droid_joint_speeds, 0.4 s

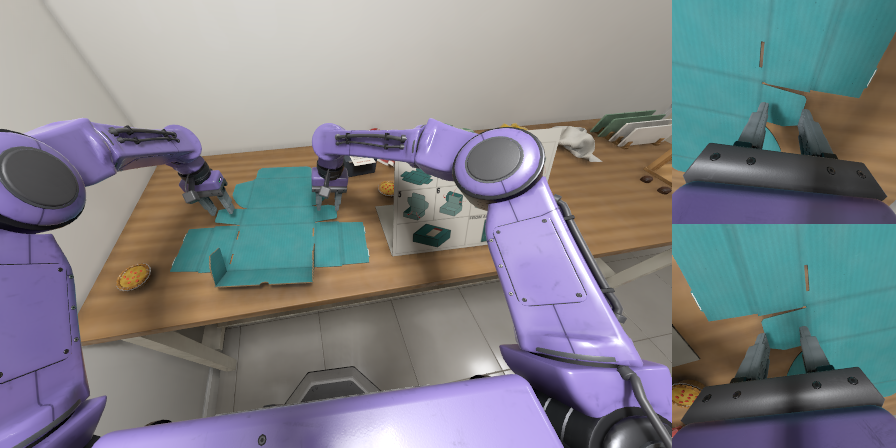R joints 115 5 47 64 -22 -79 66, 597 -37 49, 1 7 -100, 6 100 7, 44. L joints 129 8 2 69 17 -70 12, 615 280 50, 0 -8 -100, 6 100 -8, 44. Torso joints 672. Base. Camera 125 -8 542, 62 -7 -78, -11 -99 0

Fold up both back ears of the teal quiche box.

[-0.13, 0.01, -0.07, 0.02, -0.09, 0.21, -0.10, 0.54, -0.18, 0.05, 0.01, -0.04, -0.03, 0.16, -0.12, 0.54, 0.001, 0.000, 0.000, 0.000]
